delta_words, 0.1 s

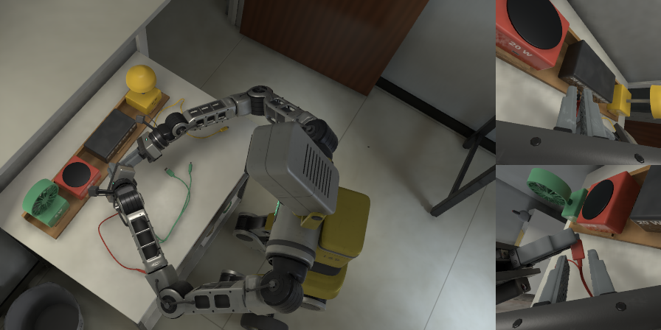R -219 1409 608, -75 35 -56, -23 65 73, 26. L -253 1398 592, -40 57 72, 32 -66 69, 7. Base. Camera 1516, 11 91 41, 99 -12 0

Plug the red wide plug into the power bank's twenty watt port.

R left 7 down 4 near 6 tipaway 0 L right 0 close 7 B500500500
